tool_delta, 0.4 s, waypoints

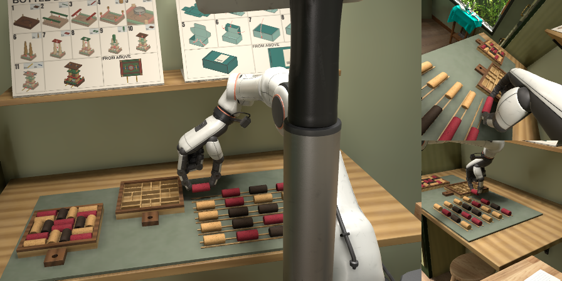R -61 564 1118, 0 100 1, -99 1 -14, 26, tips 21 34 176, 22 101 178, 9 61 97, -14 57 87, -30 57 78. Base. Camera 629, -2 36 93, 100 6 0

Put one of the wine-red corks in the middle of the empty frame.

R479570471507494500486t501510498i501489498m500500494r499501494l499501495 B500500500
